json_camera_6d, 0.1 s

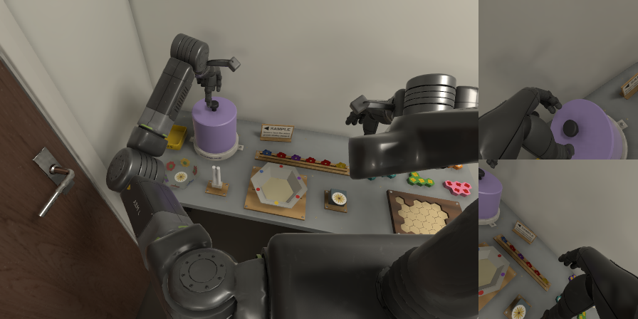R 294 -56 652, -2 63 77, 0 -77 63, 96, tips 15 -12 123, 21 106 124, 4 106 125, -13 107 122, -28 104 102. L -84 -203 825, -2 63 78, -20 76 -62, 64, tips 15 -8 125, 24 -86 126, 6 -86 125, -10 -40 66, -21 -39 60. Base. Camera 741, 3 -63 -78
{"right": {"position": [0.294, -0.056, 0.652], "rotation": [-1.000, -0.013, -0.021, -0.003, -0.775, 0.632], "gripper": 0.096, "thumb": [0.015, -0.012, 0.123], "index": [0.021, 0.106, 0.124], "middle": [0.004, 0.106, 0.125], "ring": [-0.013, 0.107, 0.122], "little": [-0.028, 0.104, 0.102]}, "left": {"position": [-0.084, -0.203, 0.825], "rotation": [0.980, 0.167, -0.104, -0.195, 0.761, -0.619], "gripper": 0.064, "thumb": [0.015, -0.008, 0.125], "index": [0.024, -0.086, 0.126], "middle": [0.006, -0.086, 0.125], "ring": [-0.010, -0.040, 0.066], "little": [-0.021, -0.039, 0.060]}, "base": [0.000, 0.000, 0.000]}

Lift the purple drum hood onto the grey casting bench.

{"right": {"position": [0.294, -0.056, 0.651], "rotation": [-1.000, -0.013, -0.021, -0.003, -0.776, 0.631], "gripper": 0.096, "thumb": [0.015, -0.012, 0.123], "index": [0.021, 0.106, 0.124], "middle": [0.004, 0.106, 0.125], "ring": [-0.013, 0.107, 0.122], "little": [-0.028, 0.104, 0.102]}, "left": {"position": [-0.084, -0.201, 0.828], "rotation": [0.980, 0.167, -0.104, -0.195, 0.761, -0.619], "gripper": 0.062, "thumb": [0.015, -0.009, 0.124], "index": [0.024, -0.085, 0.126], "middle": [0.006, -0.085, 0.125], "ring": [-0.010, -0.040, 0.065], "little": [-0.021, -0.039, 0.060]}, "base": [0.000, 0.000, 0.000]}
